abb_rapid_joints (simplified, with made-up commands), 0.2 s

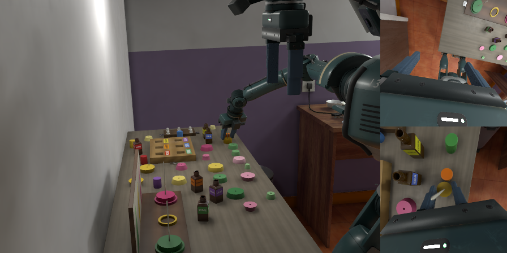R joints 55 95 -83 75 72 -48 -116, 323 -751 33, 15 -44 -88, -94 -34 1, 37. L joints 144 42 -108 91 -50 109 -131, 395 223 435, 0 0 -100, 0 -100 0, 110. Torso joints 366. Base. Camera 612 898 554, -7 -96 -27, -100 9 -4
T_ROB_R: MoveAbsJ [55.2,94.6,-83.4,75.1,72.3,-48.1,-115.5], v10, fine, tool0;
T_ROB_R: g_MoveTo 37.3;
T_ROB_L: MoveAbsJ [143.8,42.1,-108.2,90.6,-50.5,108.8,-131.2], v10, fine, tool0;
T_ROB_L: g_MoveTo 110.0;
Set_torso [366.3];
Set_base [0.0,0.0,0.0];

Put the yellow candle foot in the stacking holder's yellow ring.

T_ROB_R: MoveAbsJ [55.2,94.6,-83.4,75.0,72.3,-48.1,-115.6], v10, fine, tool0;
T_ROB_R: g_MoveTo 33.8;
Set_base [-0.1,-0.1,0.0];
